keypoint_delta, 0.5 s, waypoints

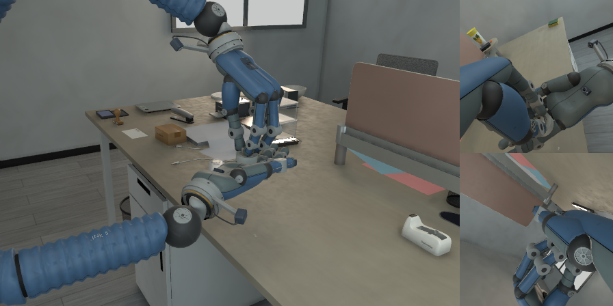R 75 272 902, 27 -84 48, 44 55 71, 45, tips 92 165 119, 46 229 155, 7 245 163, -30 231 155. L 48 342 926, -1 100 -2, -80 0 60, 10, tips 26 -56 198, 42 -90 200, 11 -93 199, -19 -69 90. Camera 625, 1 37 93, 100 -2 0

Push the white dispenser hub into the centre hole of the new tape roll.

R498500501507502502502498496t500500500i500500500m500497503r500498502 L498500500510499497495499508t501488497i499506498m500505498r500500500
